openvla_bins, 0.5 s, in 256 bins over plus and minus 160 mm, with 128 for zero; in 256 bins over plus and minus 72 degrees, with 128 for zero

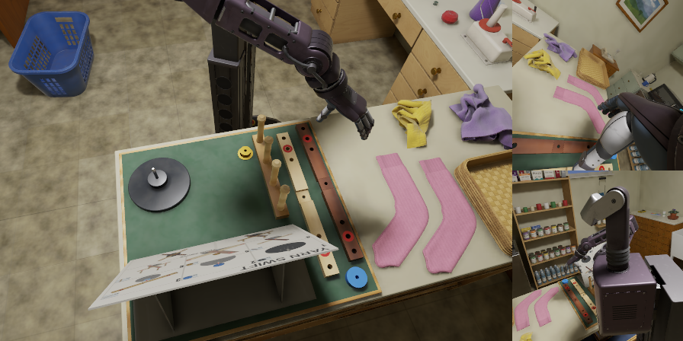R 191 -104 729, -4 51 86, 97 24 -9, 81, tips 13 -10 103, 18 89 104, 3 90 105, -11 90 102, -24 88 86. Base. Camera 1678, 4 -51 -86

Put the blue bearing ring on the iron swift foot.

127 128 128 128 128 128 255 128 128 128 128 128 128 128 128 128 128 128 128 128 128 128 156 135 135
